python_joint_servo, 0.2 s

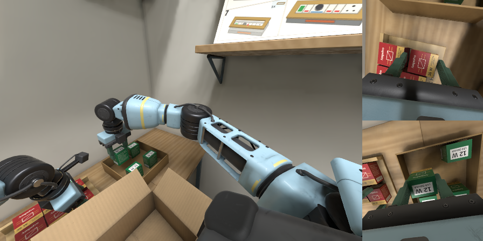R joints 123 25 -91 62 91 -88 27, 666 -204 108, 11 2 -99, 17 -98 0, 53. L joints 134 7 -116 79 -75 50 -17, 591 -44 64, 23 -29 -93, -97 -12 -20, 69. Torso joints 387. Base. Camera 181 -69 472, 59 -68 -44, -75 -66 0
right.servo_j([2.155, 0.440, -1.588, 1.079, 1.582, -1.530, 0.465])
right.gripper.move(0.053)
left.servo_j([2.346, 0.129, -2.021, 1.379, -1.307, 0.875, -0.304])
left.gripper.move(0.069)
torso.move(0.387)
base.move(0.000, 0.000, 0.000)

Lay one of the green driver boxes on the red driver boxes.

right.servo_j([2.194, 0.464, -1.537, 1.078, 1.620, -1.587, 0.396])
right.gripper.move(0.045)
left.servo_j([2.335, 0.119, -2.016, 1.336, -1.306, 0.884, -0.334])
